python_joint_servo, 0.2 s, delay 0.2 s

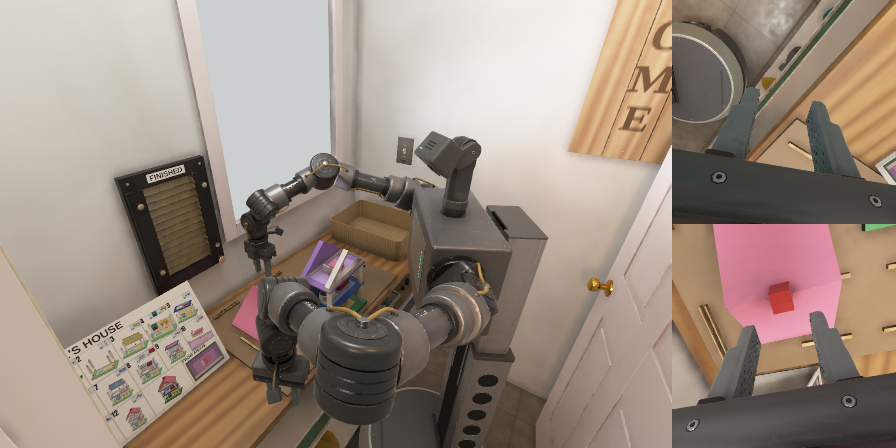R joints 110 0 -129 61 -64 36 -88, 645 -111 219, -1 0 -100, -87 49 1, 42. L joints 126 51 -127 120 -72 15 58, 450 369 241, 0 0 -100, 99 -10 0, 40. Torso joints 761. Base. Camera 288 805 924, 9 -87 -48, -100 -9 -1
right.servo_j([1.912, 0.001, -2.255, 1.058, -1.117, 0.632, -1.541])
right.gripper.move(0.042)
left.servo_j([2.207, 0.884, -2.225, 2.092, -1.256, 0.263, 1.018])
left.gripper.move(0.040)
torso.move(0.761)
base.move(0.000, 0.000, 0.000)

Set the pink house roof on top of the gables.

right.servo_j([1.838, -0.007, -2.254, 1.017, -1.098, 0.580, -1.553])
left.servo_j([2.205, 0.884, -2.225, 2.089, -1.255, 0.264, 1.016])
